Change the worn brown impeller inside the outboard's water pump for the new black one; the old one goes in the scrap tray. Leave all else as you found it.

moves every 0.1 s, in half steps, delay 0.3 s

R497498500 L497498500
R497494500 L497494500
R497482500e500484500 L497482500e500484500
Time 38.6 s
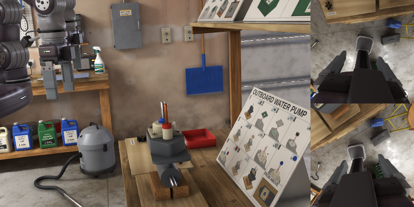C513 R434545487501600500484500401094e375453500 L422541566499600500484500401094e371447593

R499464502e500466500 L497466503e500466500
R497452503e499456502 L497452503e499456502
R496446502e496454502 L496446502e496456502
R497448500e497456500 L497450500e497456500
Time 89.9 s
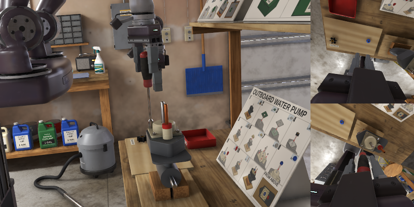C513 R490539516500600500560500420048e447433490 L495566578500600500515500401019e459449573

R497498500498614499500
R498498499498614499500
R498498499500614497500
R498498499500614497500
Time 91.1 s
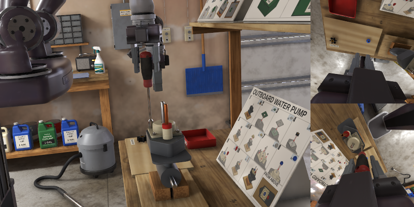C513 R490539516500600500404500528048e447433490 L495566578500600500515500401019e459449573

R496498499500512500460
R497498497500500500490
R497498497500474500490
R498498499500430500490
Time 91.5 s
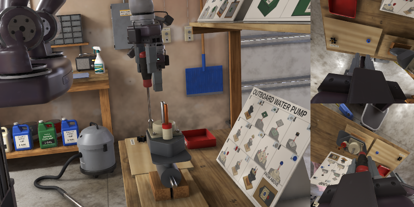C513 R490539516501600500430501572032e446433490 L495566578500600500515500401019e459449573

R498498499500398503500e507496503 Le498502499
R498498499500386503500
R496498499500386500500
R496498499500386500500
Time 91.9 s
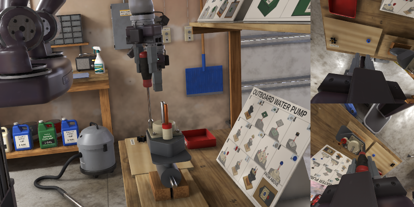C513 R490539516501600500411501546032e446433490 L495566578500600500515500401019e459449573

R497498500502386501500
R498498499502386501500
R498498499502384501500
R497498500502386501500
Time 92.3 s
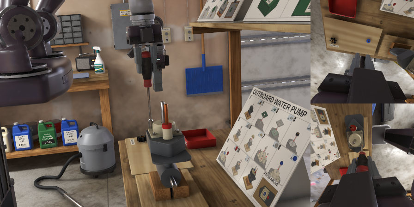C513 R490539516500600500406501465032e447433490 L495566578500600500515500401019e459449573

R497498500502386501500
R497498500502386501500
R497498500502386501500
R497498500502386501500
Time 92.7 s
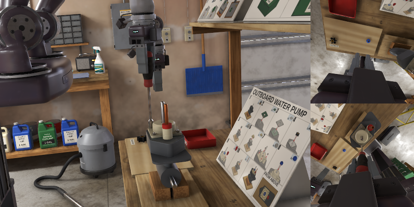C513 R490539516500600500463500407032e447433490 L496566578500600500515500401019e459449573

R497498500502386501500
R497498500502384501500
R497498500502386501500
R497498500503386503500
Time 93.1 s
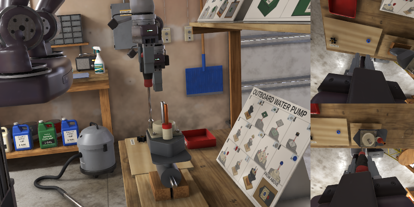C513 R490539516499600499544500410032e447433491 L495566578500600500514500401019e459449573

R497498500503386503500
R496498499502386501500
R494498501502386501500
R496498499502386501500
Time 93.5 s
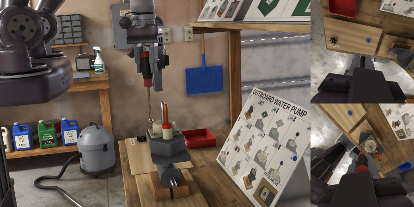C513 R490539516500600499596500473032e447433491 L496566578500600500515500401019e459449573

R497498500502386501500
R497498500500386503500
R497498500500388503500
R496498499502386501500
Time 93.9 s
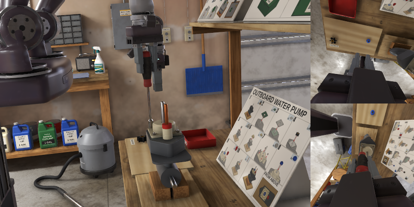C513 R490539516501600499584500553032e447433491 L495566578500600500515500401019e459449573

R496500499502386501500
R497498500502386501500
R497498500502412501500
R497498500502456501500
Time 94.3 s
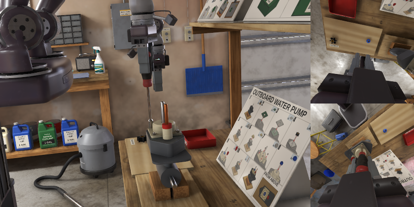C513 R490539516501600499518501598032e447433491 L496566578500600500515500401019e459449573

R497498500502488501500
hold
hold
R496498499502500501516
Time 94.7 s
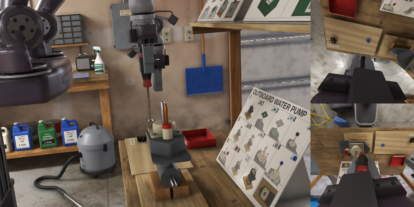C513 R490539516501600499468501595032e447433490 L496566578500600500515500401019e459449573

hold
hold
R498498499
R498498499500526500500
R498498499498572499500
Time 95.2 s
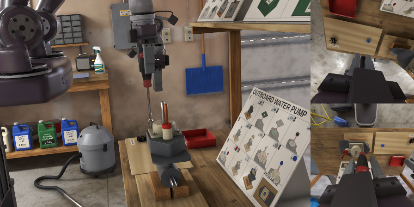C513 R490539516501600500467501594048e447433490 L495566578500600500515500401019e459449573

R498498499498606499500
R498498499500618500500
R496500499500618500500
R496500499498618499500
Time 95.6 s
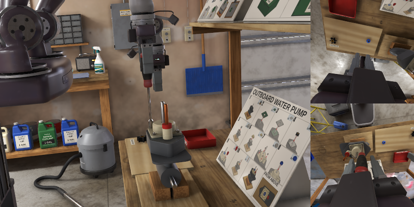C513 R490539516501600500490501599048e447433490 L495566578500600500515500401019e459449573

R498498499498618499500
R498498499498618499500
R498498499498620499500
R497498500498618499500
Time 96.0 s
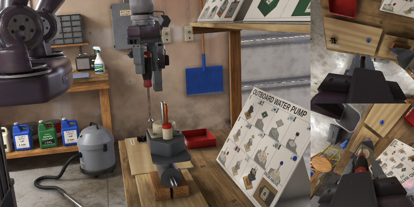C513 R490539516500600499569501572048e447433491 L495566578500600500515500401019e459449573

R497498500501618498500
R497500497501618498500
R497500497500616500500
R496498499498616499500
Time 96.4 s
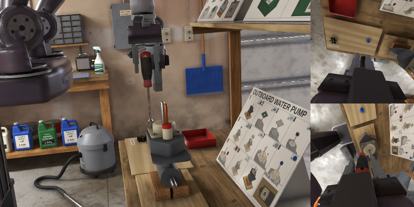C513 R490538516499600499600501495048e447433491 L495566578500600500515500401019e459449573

R497498500498618499500
R497498500500620500500
R498498499500620500500
R498498499500616500500
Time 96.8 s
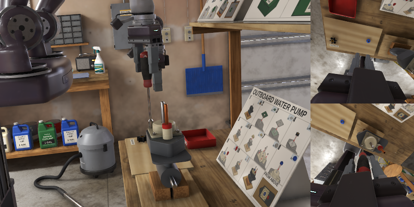C513 R490539516500600500561500421048e447433490 L495566578500600500515500401019e459449573

R498500499498618499500
R497500497500618497500
R496498499500620497500
R496498499500618500500
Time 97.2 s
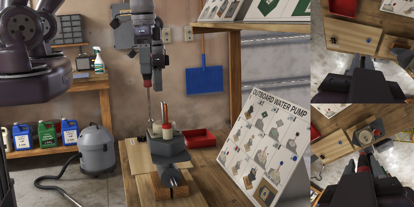C513 R490538516499600500479500402048e447433490 L495566578500600500515500401019e459449573

R498498499500618500500
R498498499498616499500
R498498499500592497460
R498500499501548498460
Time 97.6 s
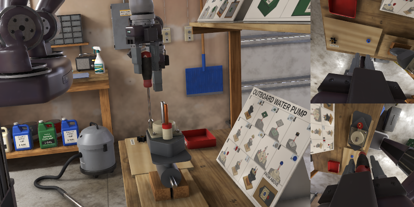C513 R490539516500600500412500453048e447433490 L495566578500600500515500401019e459449573

R497500497500514500460
R497498500500500500490
R497498500500474500490
R497498500500430500490
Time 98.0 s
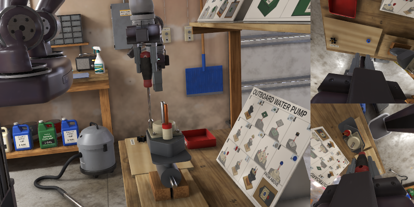C513 R490539516501600501401501514032e447433490 L496566578500600500515500401019e459449573

R496498499502398501500
R497498497502386501500
R498498499502386501500
R497498500502386501500
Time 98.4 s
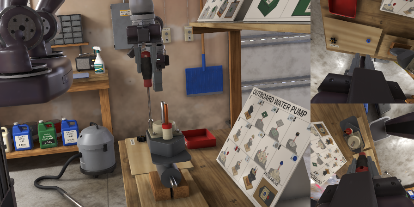C513 R490539516501600500400501492032e447433490 L496566578500600500515500401019e459449573

R497500500500384500500
R497500500502384501500
R497498500502386501500
R497498500502386501500
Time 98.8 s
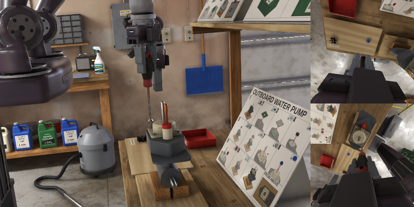C513 R490539516500600501439500421032e447433490 L495566578500600500515500401019e459449573

R497498500502386501500
R497498500502386501500
R497498500502386501500
R497498500502384501500
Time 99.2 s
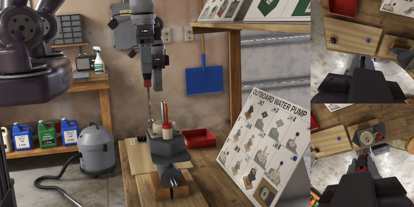C513 R490539516500600500518500402032e447433490 L496566578500600500515500401019e459449573

R497498500502386501500
R497500500502386501500
R497500500502384501500
R497498500502384501500
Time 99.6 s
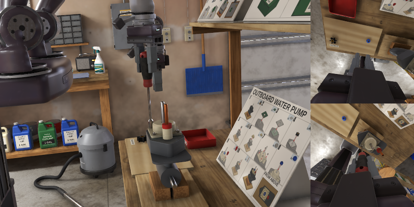C513 R490539516500600499585500447032e447433490 L495566578500600500515500401019e459449573

R497498500502410501500
R497498500502454501500
hold
hold
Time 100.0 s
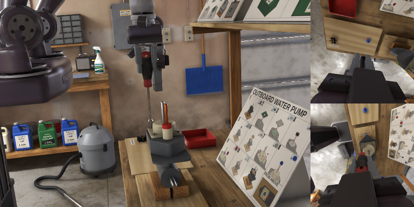C513 R490539516500600499596500528032e447433490 L495566578500600500515500401019e459449573

hold
R497498497
R497496495
R497494495
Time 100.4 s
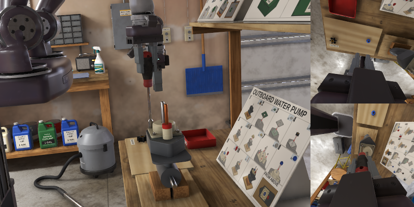C513 R490539516500600499588500547032e447433490 L495566578500600500515500401019e459449573

R497490497
R496488499
R496484499
R496478499
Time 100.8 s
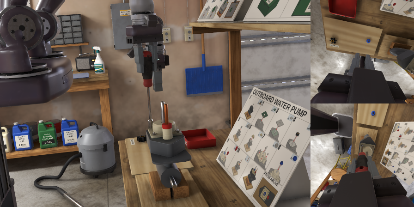C513 R490538515500600500588500547032e446433490 L496566578500600500515500401019e459449573

R497470497499508502500
R498462499500548500500
R500456500498590499500
R501468498498612499500
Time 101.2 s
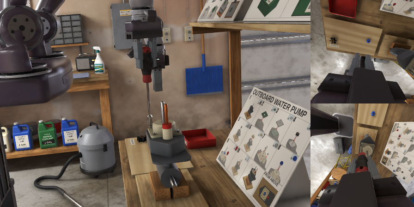C513 R490534515500600500589500546032e445432489 L495566578500600500515500401019e459449573

R503486500500618500500
R508498499500618500500
R516498500500616500500
R521498499498616499500
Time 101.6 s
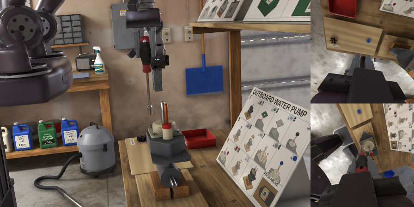C513 R490527515500600499599500483032e442430487 L495566578500600500515500401019e459449573

R521498499498616499500
R524498499500616497500
R524498499500616497500
R525498497501616498500
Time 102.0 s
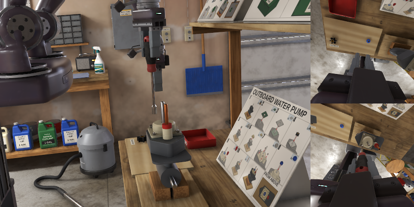C513 R494528515499600500552500415032e444431488 L496566578500600500515500401019e459449573

R525498497501616498500
R524498499498618499500
R521498499498618499500
R516498500500618497500
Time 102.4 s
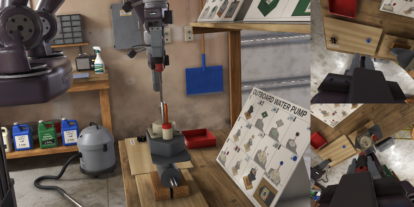C513 R500527515499600501470501405032e448432488 L495566578500600500515500401019e459449573

R513500500500618497500
R506510499498616499500
R501520498498612499500
R498518499500586497500
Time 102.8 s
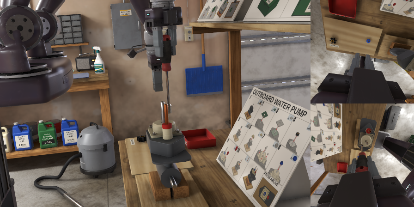C513 R505528515500600501408500460032e451434489 L496566578500600500515500401019e459449573

R498510499501556498500
R497502497500526500500
R497500497500508500500
hold
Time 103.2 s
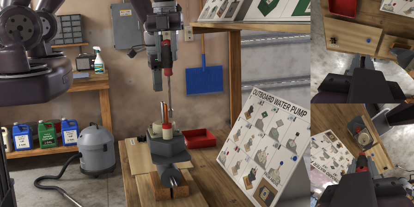C513 R506531515501600500405500530032e453436490 L496566578500600500515500401019e459449573

hold
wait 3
R497498500500502500500
hold
hold
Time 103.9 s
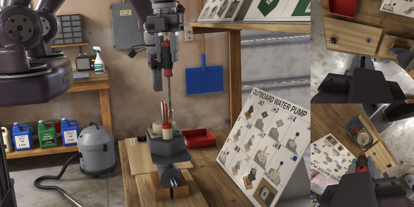C513 R506532515500600500407500536032e453436490 L496566578500600500515500401019e459449573

R502500510501498498500
R506506521
R506514518
R502520507
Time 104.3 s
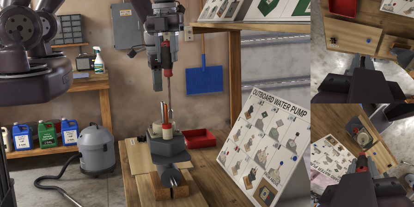C513 R506532515500600500407500537032e454436490 L495566578500600500515500401019e459449573

R497516500
R496508499
R497502497
hold
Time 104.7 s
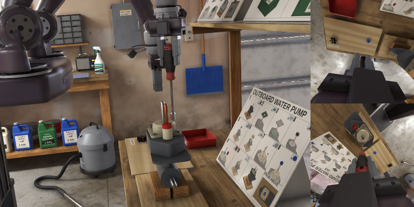C513 R507535518501600501407500536032e456438492 L496566578500600500515500401019e459449573

hold
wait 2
R496500499
R496502499
R497504497
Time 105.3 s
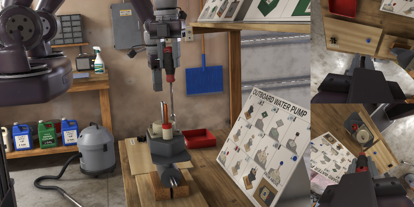C513 R507536518501600501407500536032e456438492 L496566578500600500515500401019e459449573

R497504497
R498504499
R497504500
hold
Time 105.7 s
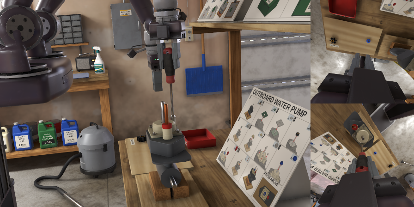C513 R507537518501600501407500536032e457439492 L495566578500600500515500401019e459449573

hold
hold
R497498497500450500500
R498498499502400501500
R498498499502382501500
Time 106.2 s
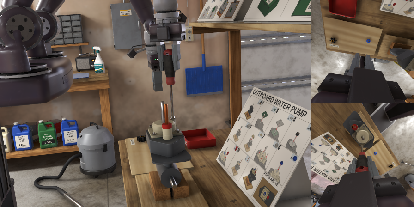C513 R507538518501600501407501536032e457439493 L496566578500600500515500401019e459449573

R497498500502380501500
R496498499502378501500
R496498499502378501500
R497498500502380501500
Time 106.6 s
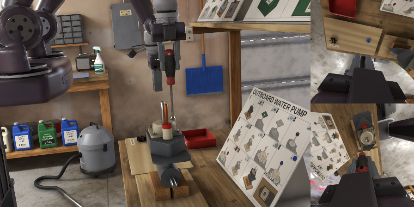C513 R507538518500600501402500481032e457439493 L495566578500600500515500401019e459449573

R497498500502378501500
R497498500502378501500
R496498499502378501500
R496498499502378501500
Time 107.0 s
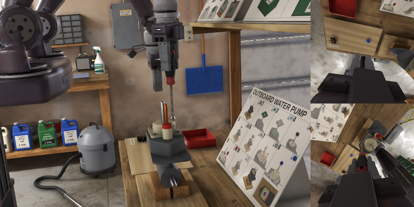C513 R507538518500600501453501412032e457439493 L495566578500600500515500401019e459449573

R496498499502378501500
R497498500500378503500
R497498500500380503500
R496498499500380503500
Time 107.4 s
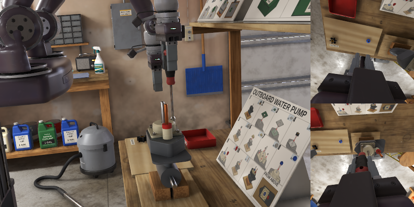C513 R507538518499600500539500408032e457440493 L496566578500600500515500401019e459449573

R496498499502380501500
R496498499502380501500
R496498499500378503500
R496498499500376503500
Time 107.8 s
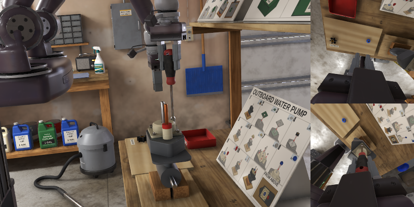C513 R507538518500600499596500473032e457440493 L496566578500600500515500401019e459449573

R497498497500378503500
R497498497500378503500
R497498497500380503500
R496498499500378500500
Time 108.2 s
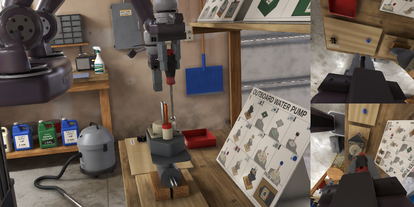C513 R507538518501600499582500557032e457439493 L496566578500600500515500401019e459449573

R496498499500386500500
R498498499500428500500
hold
R498498499499496502500
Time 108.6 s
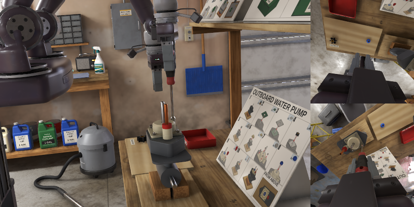C513 R507538518501600500507500600032e457439493 L496566578500600500515500401019e459449573

hold
hold
R497500497500500500517
hold
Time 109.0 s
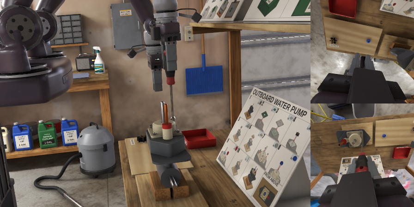C513 R507538518501600500475500597032e457439493 L495566578500600500515500401019e459449573

hold
hold
hold
hold
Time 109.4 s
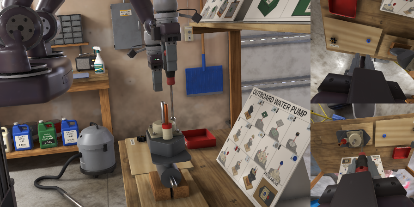C513 R507538518501600500475500597032e457439493 L495566578500600500515500401019e459449573

hold
hold
R496498499500506500500
R497498500500546500500
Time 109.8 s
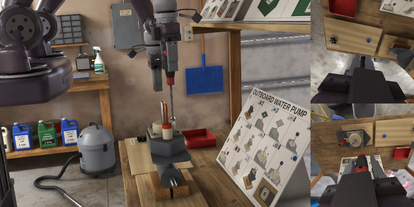C513 R507538518501600500475501597049e457439493 L495566578500600500515500401019e459449573

R497500500500588500500
R498500499500608500500
R497500497498614499500
R497498497498616499500
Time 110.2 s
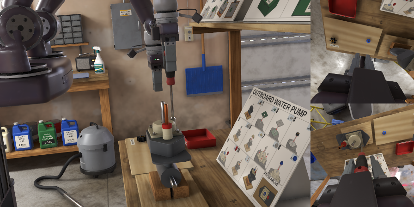C513 R507538518501600500497500600049e457440493 L495566578500600500515500401019e459449573

R496498499498614499500
R497498500500614500500
R498500499500614500500
R498500499498614499500
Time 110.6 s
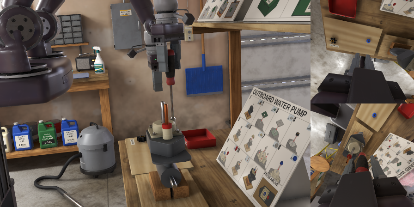C513 R507539518500600499572501570049e457440493 L496566578500600500515500401019e459449573

R497498497498614499500
R496498499500614497500
R497498500501612498500
R497498500500614500500
